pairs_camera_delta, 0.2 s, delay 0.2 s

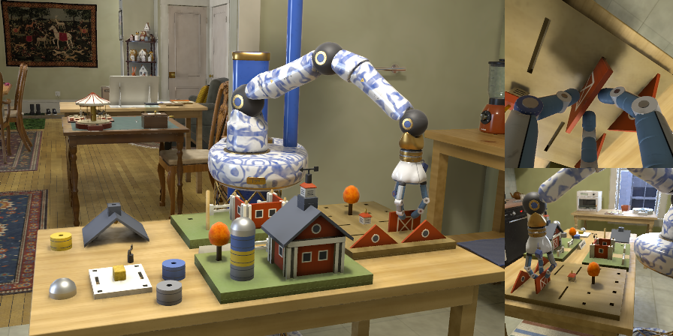R 428 124 1554, -2 98 21, 33 20 -92, 27, tips 0 -22 146, 19 11 147, -18 11 147. Base. Camera 488, 2 -98 -21

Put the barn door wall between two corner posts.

position x=+0 y=+0 z=+0 grip=-26 thumb thumb_x=+0 thumb_y=+16 thumb_z=+0 index index_x=-14 index_y=-8 index_z=-1 middle middle_x=+14 middle_y=-8 middle_z=-1 | base forward=+0 left=+0 turn_left=+0.0
